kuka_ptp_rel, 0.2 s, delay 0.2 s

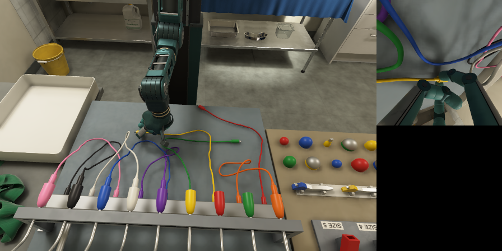R joints 5 8 86 8 -94 92, 420 -96 877, -6 -53 -85, -10 -84 53, 21, tips 0 29 106, 7 4 147, -17 10 152. Torso joints 824. Base. Camera 876 67 1526, -61 0 -79, -3 100 3

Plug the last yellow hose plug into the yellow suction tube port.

PTP_REL {A1 0.06, A2 -0.25, A3 -1.44, A4 -0.02, A5 1.66, A6 -0.28}
GRIP(6.2)
